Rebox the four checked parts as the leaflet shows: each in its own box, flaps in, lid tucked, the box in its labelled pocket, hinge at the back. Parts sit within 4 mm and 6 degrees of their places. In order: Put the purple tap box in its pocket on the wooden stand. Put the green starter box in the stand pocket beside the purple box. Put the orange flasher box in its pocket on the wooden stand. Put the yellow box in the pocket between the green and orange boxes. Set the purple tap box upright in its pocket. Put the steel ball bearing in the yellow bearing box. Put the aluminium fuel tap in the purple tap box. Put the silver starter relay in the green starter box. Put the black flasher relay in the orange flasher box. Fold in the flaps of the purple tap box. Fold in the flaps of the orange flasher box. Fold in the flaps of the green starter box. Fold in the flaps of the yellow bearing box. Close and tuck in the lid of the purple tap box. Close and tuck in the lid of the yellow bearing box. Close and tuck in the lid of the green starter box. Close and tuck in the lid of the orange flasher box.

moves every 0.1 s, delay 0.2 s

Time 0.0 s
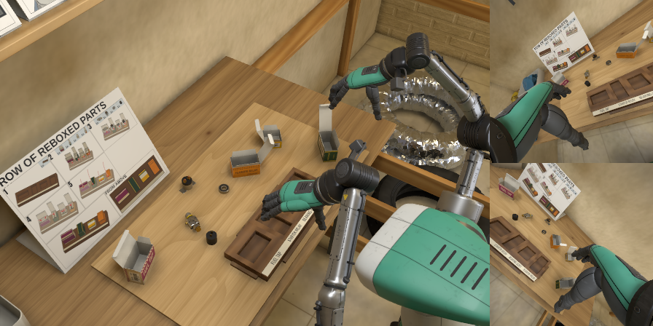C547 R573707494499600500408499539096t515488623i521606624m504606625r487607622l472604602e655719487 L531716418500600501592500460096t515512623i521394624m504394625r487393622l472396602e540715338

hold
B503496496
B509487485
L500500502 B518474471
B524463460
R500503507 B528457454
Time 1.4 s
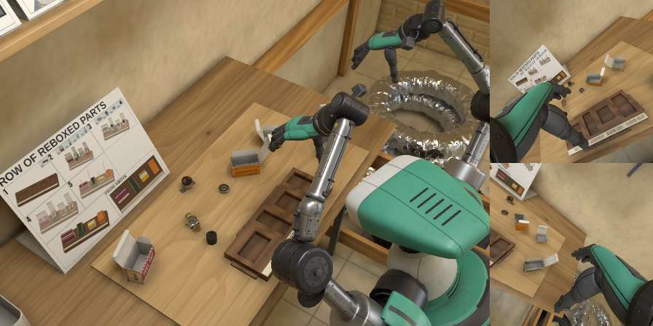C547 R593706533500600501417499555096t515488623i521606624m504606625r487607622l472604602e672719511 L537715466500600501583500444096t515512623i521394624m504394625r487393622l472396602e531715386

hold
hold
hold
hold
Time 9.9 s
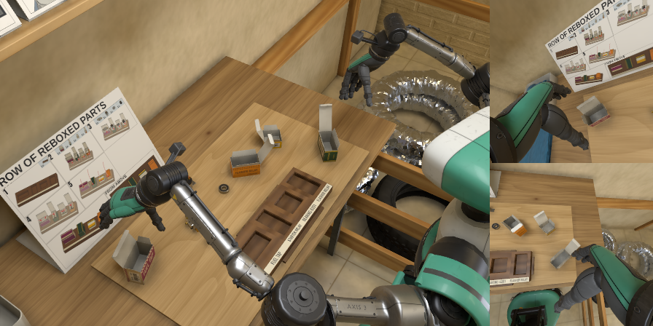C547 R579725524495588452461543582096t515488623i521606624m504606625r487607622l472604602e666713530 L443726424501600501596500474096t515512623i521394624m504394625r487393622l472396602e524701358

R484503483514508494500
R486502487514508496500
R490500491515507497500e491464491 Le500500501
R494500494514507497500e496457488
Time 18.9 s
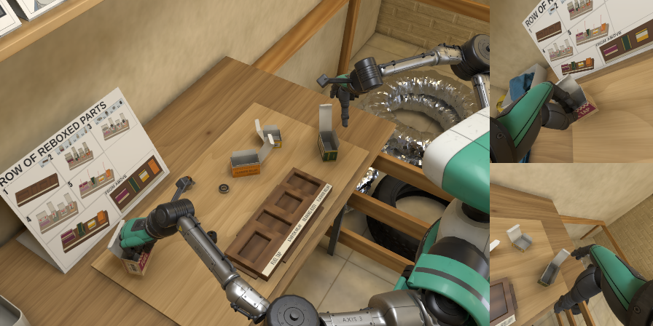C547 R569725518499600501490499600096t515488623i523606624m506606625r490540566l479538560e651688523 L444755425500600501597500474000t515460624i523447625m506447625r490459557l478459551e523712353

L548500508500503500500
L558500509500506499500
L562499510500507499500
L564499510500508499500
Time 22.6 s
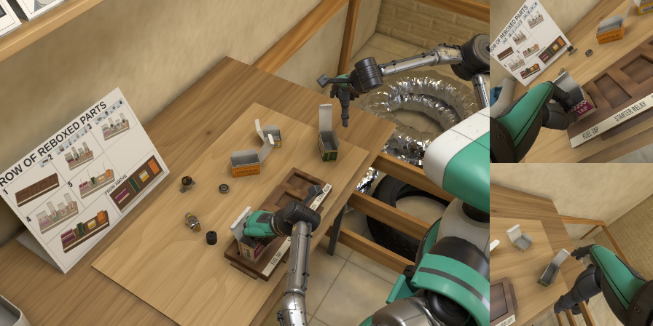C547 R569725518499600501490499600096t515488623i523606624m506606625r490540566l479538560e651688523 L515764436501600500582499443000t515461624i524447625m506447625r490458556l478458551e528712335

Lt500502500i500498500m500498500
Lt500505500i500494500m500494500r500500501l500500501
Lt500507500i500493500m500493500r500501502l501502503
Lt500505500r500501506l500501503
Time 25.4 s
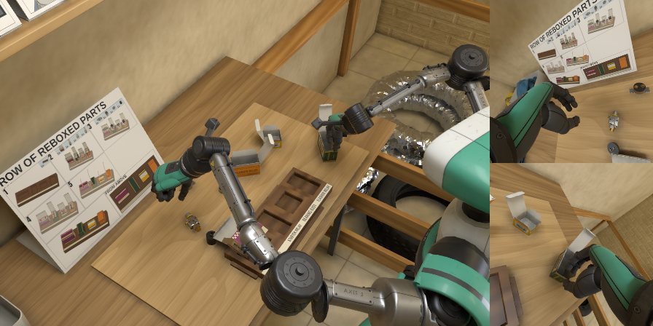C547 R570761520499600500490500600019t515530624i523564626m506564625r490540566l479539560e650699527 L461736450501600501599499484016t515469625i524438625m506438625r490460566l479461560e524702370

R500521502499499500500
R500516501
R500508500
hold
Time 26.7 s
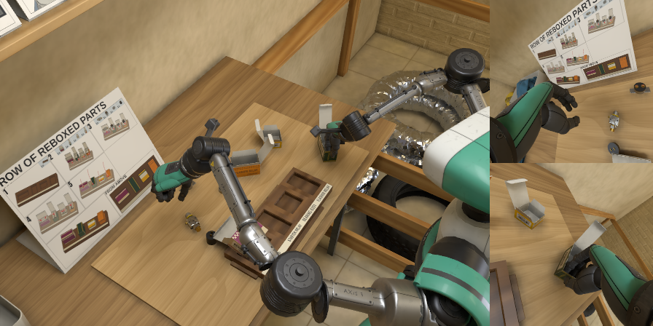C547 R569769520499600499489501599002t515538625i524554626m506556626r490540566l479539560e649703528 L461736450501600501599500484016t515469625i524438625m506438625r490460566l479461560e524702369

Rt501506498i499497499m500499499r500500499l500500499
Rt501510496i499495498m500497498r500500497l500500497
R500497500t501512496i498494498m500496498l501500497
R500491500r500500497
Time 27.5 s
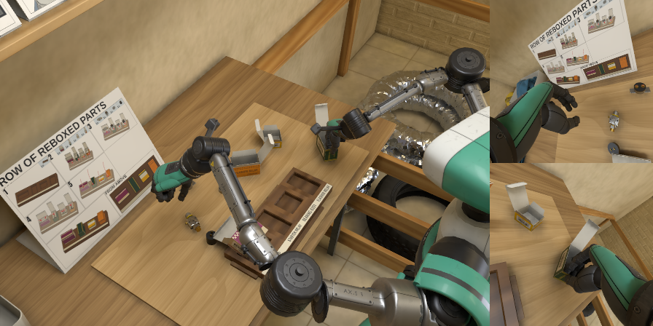C547 R569765520499600499489501599000t515540624i524552626m506554625r490540561l479540556e650701528 L461736450501600501599499484016t515469625i524438625m506438625r490460566l479461560e524702369

R500488500t502511496r500501497l500501498
hold
Rr500501498l500501498
hold
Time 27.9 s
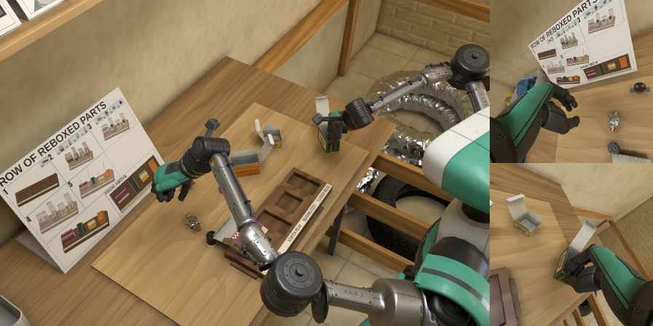C547 R570758520499600499489501599000t515540624i524552626m506553625r490541558l479540553e651699527 L461736450501600501599500484016t515469625i524438625m506438625r490460566l479461560e524702369

hold
R494500488r499501499l500501499
R487501475501499500500
R478501459502493500500 L500500500
R472500449503485501500e461488487
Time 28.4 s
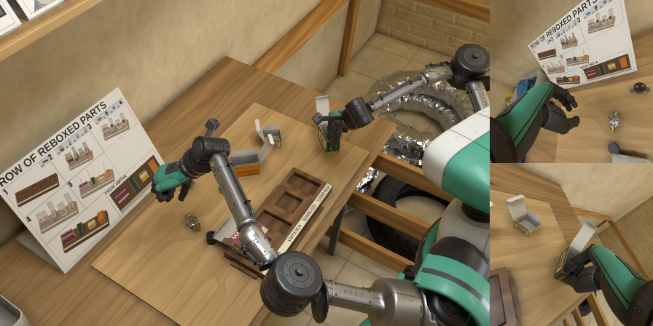C547 R568758518499600499489501599000t515540624i524552626m506553625r490542556l478542551e647698527 L461736450501600501599500484016t515469625i524438625m506438625r490460566l479461560e524702369

R469500442503479502500e459487483
R468499440503476503500e461489482
R469500440504474503500e462493481
R469500440504473503500e464495480
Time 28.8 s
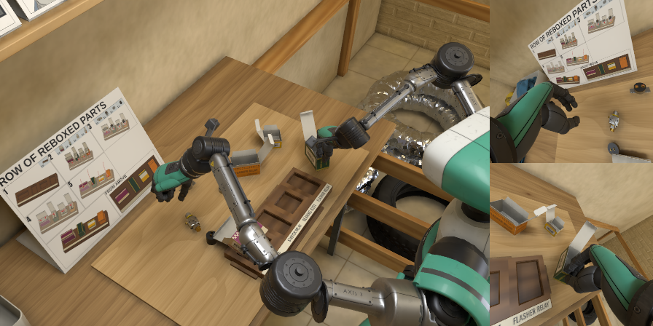C547 R557758498498600503469496595000t515540624i524552626m506553625r490542556l478542551e631693521 L461736450501600501599500484016t515469625i524438625m506438625r490460566l479461560e524702369

R468501440503473504500e465497478
R468502441502474504500e466499476
R469502442502478504500e466500474
R472504446502483503500e466503472
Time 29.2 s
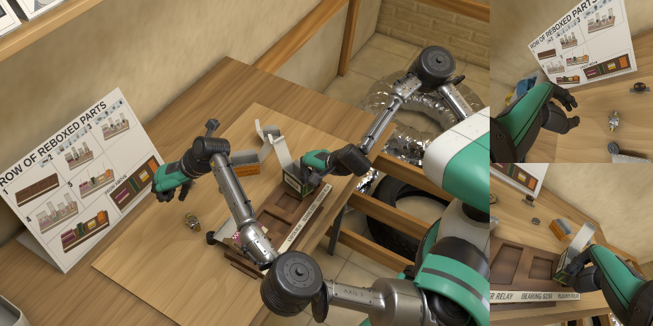C547 R544759474492599507438490577000t515540624i524552626m506553625r490542556l478542551e616691512 L461736450501600501599499484016t515469625i524438625m506438625r490460566l479461560e524702369

R477505458501490503500e472504475
R484507472e479505480
R492505486
hold
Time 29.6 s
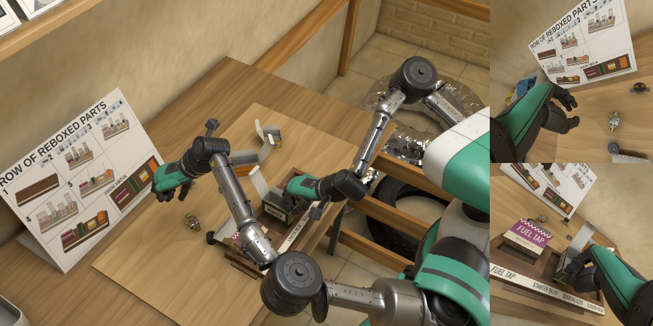C547 R533761455488599508424485563000t515540624i524552626m506553625r490542556l478542551e605693502 L461736450501600501599500484016t515469625i524438625m506438625r490460566l479461560e524702369

R501500500499500500500
hold
hold
R500502501500500501500
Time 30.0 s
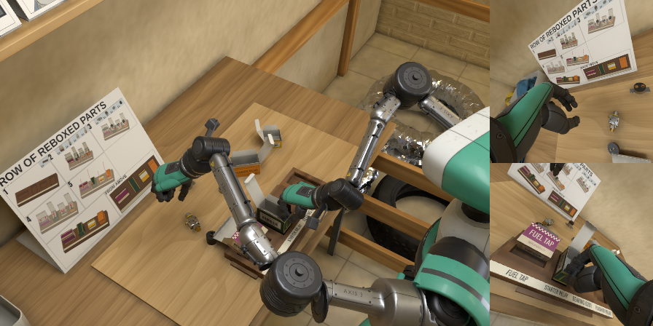C547 R532762453487599507424486563000t515540624i524552626m506553625r490542556l478542551e604693501 L461736450501600501599500484016t515469625i524438625m506438625r490460566l479461560e524702369

R500504502500500502500
R501507501
R501508500
R500509500
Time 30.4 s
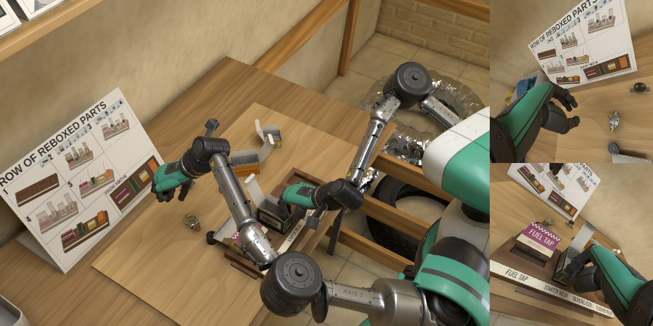C547 R532763453486599507424485563000t515540624i524552626m506553625r490542556l478542551e604694501 L461736450501600501599499484016t515469625i524438625m506438625r490460566l479461560e524702369

R500508500
hold
hold
hold
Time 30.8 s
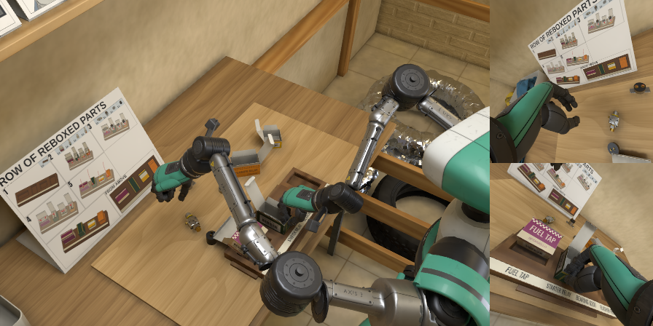C547 R532766453486599507424485563000t515540624i524552626m506553625r490542556l478542551e603696501 L461736450501600501599499484016t515469625i524438625m506438625r490460566l479461560e524702369

R500500500t502508498i499495498m500497499r500501500
Rt501503499i500498499m500499499
Rt500499500i500501500m500501500r500499500
Rt500499500i500502500m500501500r500499500
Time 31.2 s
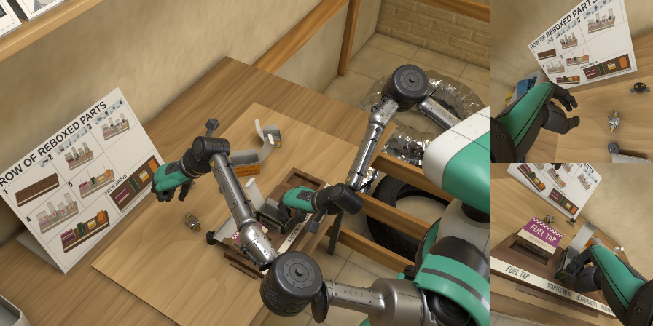C547 R532766453486599507424485563000t515539624i524552626m506554625r490542556l478542551e603696501 L461736450501600501599500484016t515469625i524438625m506438625r490460566l479461560e524702369

Rt500498500i500502500m500502500
Rt500498500i500502500m500503500
Rt500495500i499507500m500505500r500500501l500499501
Rt500494500i499509500m500506500r500499504
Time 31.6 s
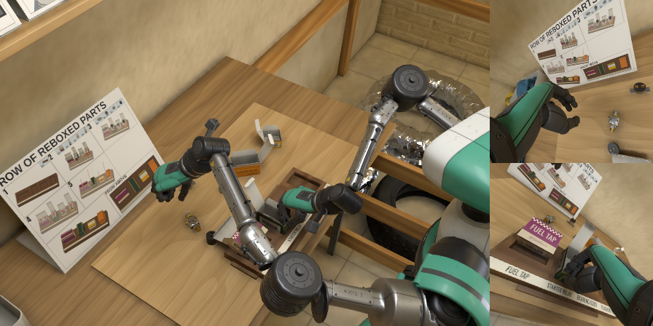C547 R532766453486599507424485563003t515537624i524554626m506556625r490541556l478542551e603696501 L461736450501600501599500484016t515469625i524438625m506438625r490460566l479461560e524702369

Rl501498505
Ri500503500r500499506l501499503
Rr500500505l501499506
Rr500500504
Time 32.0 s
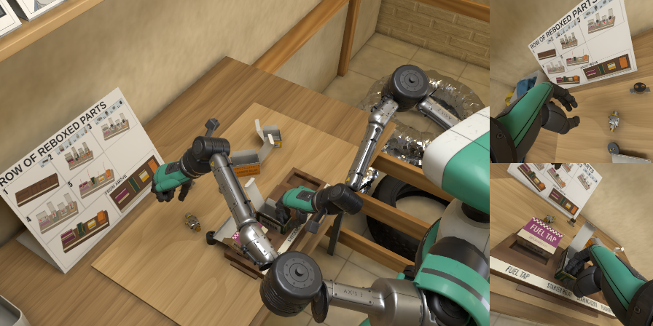C547 R532766453486599507424485563016t515532624i523563626m506562625r490540561l478540555e603696501 L461736450501600501599500484016t515469625i524438625m506438625r490460566l479461560e524702369

R501498500l500499504
R500489500r500500502
R500480501t500498500i501502500m500503500
R498473504500503500500t500492500i501508500m500508500e506487499
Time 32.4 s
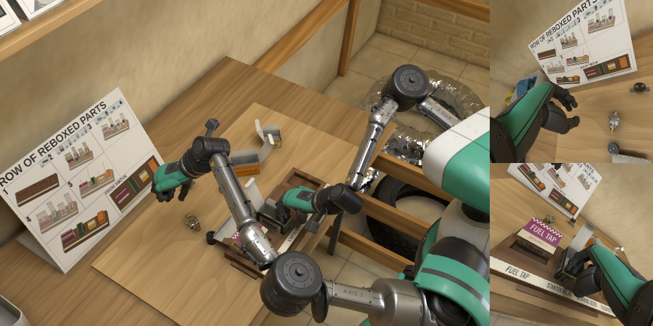C547 R532765453486599507424485563016t515531624i523563626m506562625r490540565l478539559e603695501 L461736450501600501599499484016t515469625i524438625m506438625r490460566l479461560e524702369

R496473509500508499500t500487500i500513500m500513500e504488497
R489476521499513497500t500483500i500516500m500516500e502492497
R483483533498517496500t500485500i500514500m500514500e501497499
R477490546497521496500m500509500
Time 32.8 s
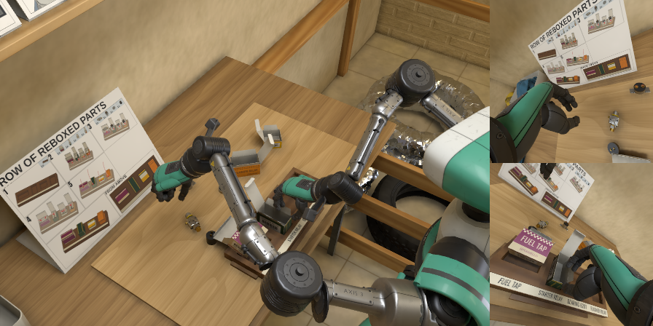C547 R530755457488599507430486570042t515519624i524576626m506575625r490540566l478539560e605691501 L461736450501600501599500484016t515469625i524438625m506438625r490460566l479461560e524702369

R474497554497522497500
R472502558497522497500
R472505558497521497500
R472508558497520497500e488514493
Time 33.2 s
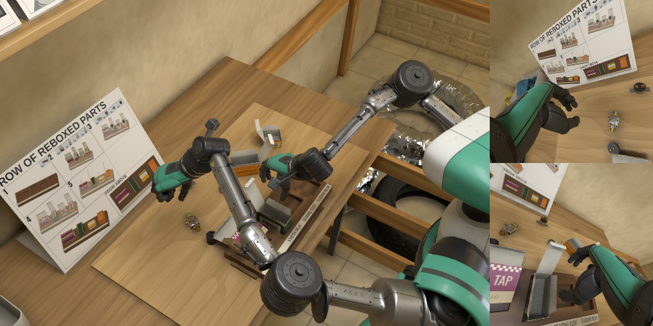C547 R521753477495600505453493588060t515509624i524584626m506584625r490540566l478539560e604694502 L461736450501600501599500484016t515469625i524438625m506438625r490460566l479461560e524702369

R473511557497518498500
R474513555498515499500
R477515550499511500500
R482515538500506500500
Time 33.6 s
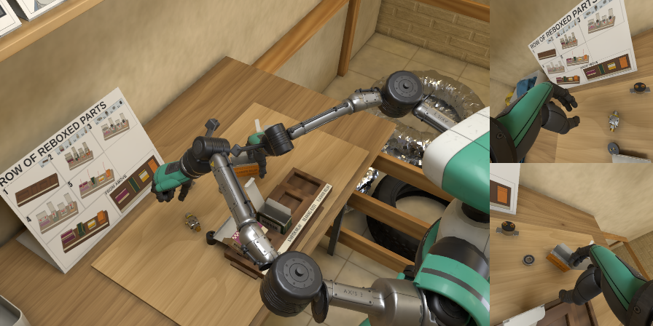C547 R510757500500600500476500597060t515509624i524584626m506584625r490540566l478539560e598701498 L461736450501600501599500484016t515469625i524438625m506438625r490460566l479461560e524702369

R488513525
R494507512501500501500
hold
hold
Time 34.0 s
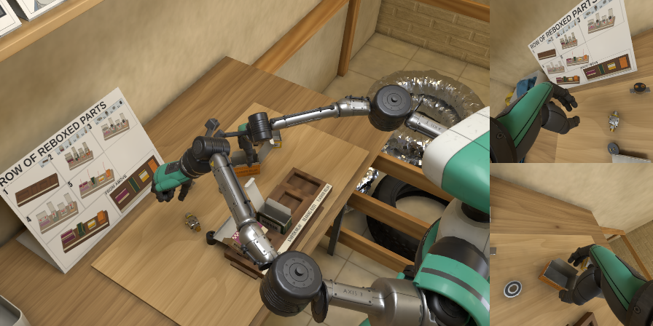C547 R505762512500600500482500598060t515509624i524584626m506584625r490540566l478539560e595708496 L461736450501600501599500484016t515469625i524438625m506438625r490460566l479461560e524702369

hold
hold
hold
R499510499499501500500
R499519499
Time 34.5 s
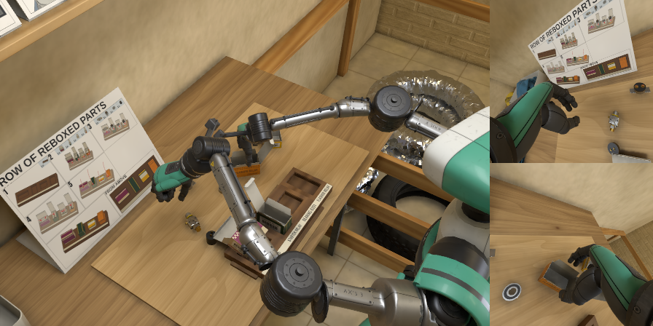C547 R505762512500600500481500598060t515509624i524584626m506584625r490540566l478539560e595708496 L461736450501600501599499484016t515469625i524438625m506438625r490460566l479461560e524702369

R499523499499501501500
R500518500
R500510500e499501499
hold
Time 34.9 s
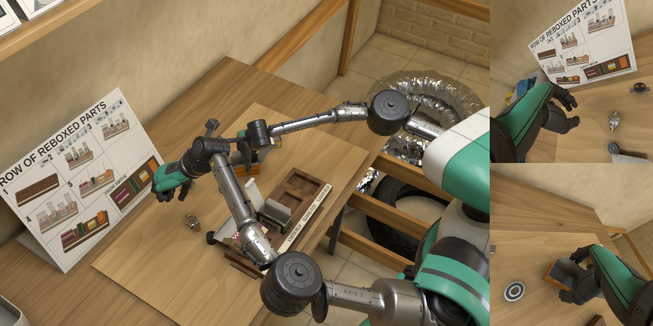C547 R504770511499600499483501599060t515509624i524584626m506584625r490540566l478539560e594711496 L461736450501600501599499484016t515469625i524438625m506438625r490460566l479461560e524702369

hold
Rt500504500i500498500m500497500
R501500500t500506500i500496500m500495500
Rm500495500
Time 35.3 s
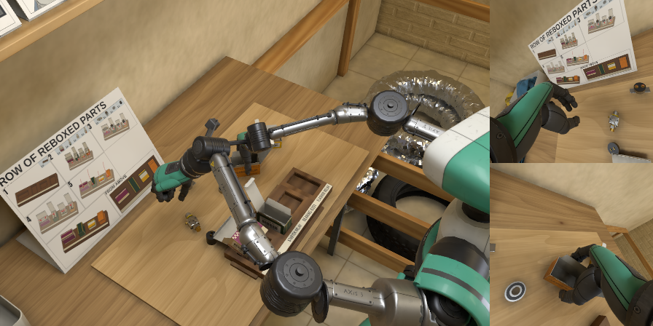C547 R504770511499600499483501598059t515510624i524584626m506584625r490540566l478539560e594711495 L461736450501600501599500484016t515469625i524438625m506438625r490460566l479461560e524702369

Rt500505500i500496500m500495500
Rt500504500i500495500m500495500
Rt500504500i500494500m500495500
Rt500504500i500494500m500495500
